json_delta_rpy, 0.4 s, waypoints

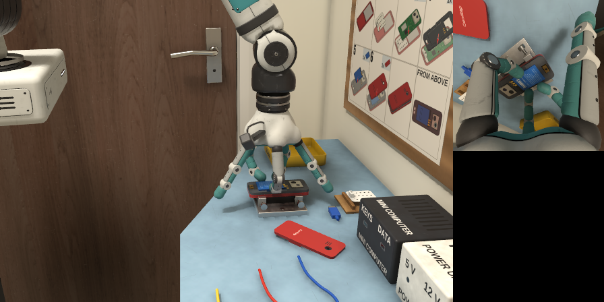R 546 -113 36, 0 0 -100, 12 99 0, 33, tips 0 -26 132, 101 -33 139, 13 20 133, -13 20 133, -101 -33 139. Camera 301 -857 400, 20 91 -35, 98 -21 -1

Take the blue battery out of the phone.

{"arm": {"position": {"x": 2.7, "y": 40.2, "z": 18.8}, "rotation": {"roll": 0.0, "pitch": 0.1, "yaw": 10.4}, "grip": 0.12, "thumb": {"thumb_x": 0.0, "thumb_y": 3.7, "thumb_z": -2.4}, "index": {"index_x": -1.0, "index_y": 0.4, "index_z": 0.9}, "middle": {"middle_x": -0.9, "middle_y": -3.9, "middle_z": -1.7}, "ring": {"ring_x": 1.8, "ring_y": -4.7, "ring_z": -2.9}, "little": {"little_x": 1.0, "little_y": 0.4, "little_z": 0.9}}}
